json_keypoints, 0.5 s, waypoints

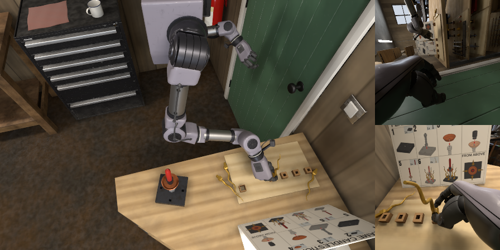R 408 -419 70, 64 6 -77, -7 -99 -14, 3, tips 13 34 123, 21 58 125, 5 44 63, -12 42 56, -28 39 51. L 416 173 170, 83 -14 -54, 16 99 -1, 33, tips 15 -23 124, 23 -70 125, 5 -70 125, -11 -40 66, -27 -38 59. Base. Camera 15 -765 1100, 2 52 -85, 100 -5 -1
{"right": {"points": [330.7, -426.6, 162.1, 408.4, -408.3, 71.7, 406.7, -430.6, 68.6], "thumb": [13.1, 33.7, 123.4], "index": [21.4, 58.2, 125.0], "middle": [5.0, 44.4, 63.3], "ring": [-11.7, 42.2, 56.1], "little": [-27.6, 39.5, 51.5]}, "left": {"points": [316.5, 189.8, 234.0, 420.5, 199.3, 169.3, 412.3, 147.1, 170.1], "thumb": [14.6, -22.5, 124.2], "index": [22.6, -70.4, 125.1], "middle": [5.0, -70.5, 124.8], "ring": [-11.3, -39.9, 65.6], "little": [-27.1, -37.9, 59.4]}, "base": [0.0, 0.0, 0.000]}

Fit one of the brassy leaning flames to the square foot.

{"right": {"points": [354.3, -428.0, 230.8, 430.2, -413.8, 138.4, 428.1, -433.5, 135.8], "thumb": [18.9, 55.6, 115.0], "index": [19.5, 37.1, 114.8], "middle": [5.0, 44.8, 63.0], "ring": [-11.6, 42.6, 55.7], "little": [-27.5, 39.9, 51.1]}, "left": {"points": [316.6, 189.7, 233.7, 420.6, 199.2, 169.0, 412.4, 146.8, 169.8], "thumb": [14.7, -21.9, 124.2], "index": [22.9, -70.9, 125.1], "middle": [5.0, -70.9, 124.8], "ring": [-11.4, -39.9, 65.7], "little": [-27.1, -37.9, 59.5]}}
